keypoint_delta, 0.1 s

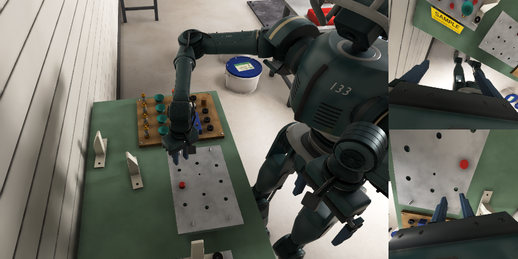R -34 779 625, -1 100 0, -80 -1 -60, 30. L 260 549 300, 0 100 0, -41 0 91, 110. Base. Camera 902, 1 72 70, 100 -2 0

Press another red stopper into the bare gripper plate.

R496500550501500500499500502 L500500500 B500500500
